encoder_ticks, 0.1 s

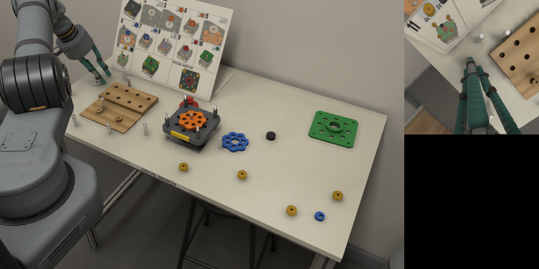R joints -32 -14 77 49 -45 59 46, 639 386 20, 34 -18 -92, 0 -98 19, 26. Torso joints 844. Base. Camera -146 -461 781, 63 36 -69, 49 -87 0
1682,1891,2926,2607,1541,2723,2572,26,844,0,0,2048

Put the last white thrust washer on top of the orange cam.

1683,1856,2897,2667,1560,2703,2611,26,844,0,0,2048
